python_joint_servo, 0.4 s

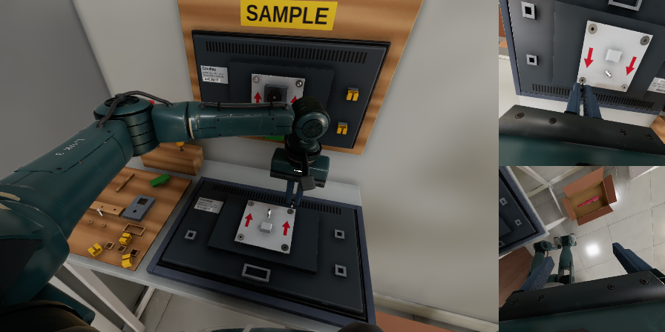R joints 106 79 -74 126 -67 114 -127, 305 -325 317, 0 0 -100, 0 -100 0, 110. L joints 80 27 -86 91 82 -90 71, 480 89 113, -1 0 -100, -12 99 0, 8. Torso joints 396. Base. Head 24 41. Camera 106 34 532, 69 31 -66, 41 -91 0
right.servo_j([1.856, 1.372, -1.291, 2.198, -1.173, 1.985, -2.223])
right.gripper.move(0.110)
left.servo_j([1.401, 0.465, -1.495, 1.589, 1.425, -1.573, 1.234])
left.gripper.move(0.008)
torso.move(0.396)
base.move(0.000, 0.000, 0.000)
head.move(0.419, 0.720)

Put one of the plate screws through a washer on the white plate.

left.servo_j([1.377, 0.468, -1.505, 1.589, 1.404, -1.552, 1.233])
left.gripper.move(0.005)
